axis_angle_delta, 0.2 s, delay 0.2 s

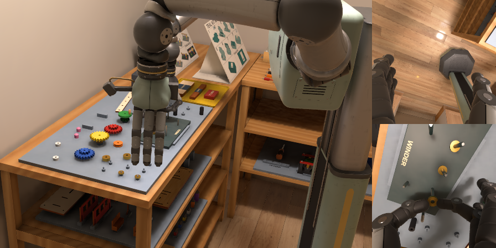R 448 -327 71, 4 1 -100, 98 20 4, 10, tips 0 -16 129, 23 78 145, 0 12 130, -23 78 145. L 447 392 327, 0 0 -100, 0 -100 0, 126, tips 0 76 145, 23 -74 147, 0 -74 147, -23 -74 147. Base. Camera 387 1302 806, -1 -90 -43, -100 -1 6

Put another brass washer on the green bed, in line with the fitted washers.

right position: 0.0 0.1 -0.6; rotation: -0.25 -0.02 0.97 0.2; gripper: 0.0; thumb: 0.0 0.5 -0.3; index: 0.0 0.0 0.0; middle: 0.0 -0.8 -0.4; ring: 0.0 0.0 0.0
left position: 0.0 0.0 0.0
base: 0.0 0.0 0.0
